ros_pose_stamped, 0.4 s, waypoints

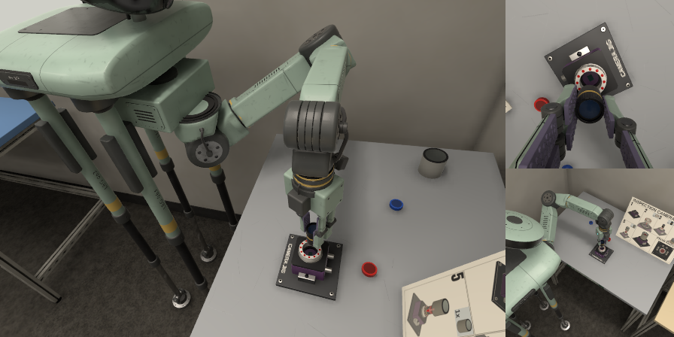R 564 -156 129, 0 1 -100, -93 36 0, 28. Base. Camera 661 -482 624, -39 62 -68, 90 42 -14
pose: {position: {x: 0.5640, y: -0.1564, z: 0.1294}, orientation: {x: -0.565, y: 0.825, z: 0.003, w: 0.004}}
gripper: {position: 0.0281}
base: {forward: 0.0000, left: 0.0000, turn_left: 0.000}

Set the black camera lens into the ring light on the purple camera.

pose: {position: {x: 0.5585, y: -0.1659, z: 0.1217}, orientation: {x: -0.586, y: 0.810, z: 0.001, w: -0.002}}
gripper: {position: 0.0209}
base: {forward: -0.0002, left: 0.0000, turn_left: 0.000}
